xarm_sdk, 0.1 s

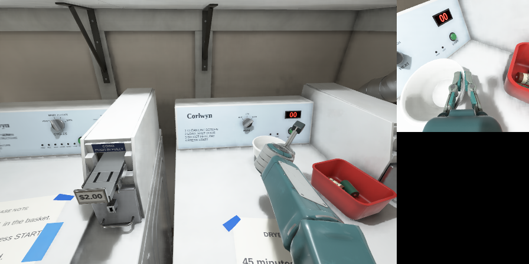R 291 736 1154, 63 69 -36, 69 -71 -14, 5. Base. Head 84 29. Camera -50 249 1510, 9 87 -48, 99 -10 0
arm.set_servo_cartesian([290.9, 736.2, 1154.2, -158.3, -67.0, 24.3])
arm.set_gripper_position(60)
base.move(0.0, 0.0, 0.0)
head.move(84.1, 28.6)

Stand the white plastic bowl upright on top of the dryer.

arm.set_servo_cartesian([291.5, 736.1, 1139.5, -157.5, -67.0, 23.7])
arm.set_gripper_position(0)
base.move(0.0, -0.1, 0.0)
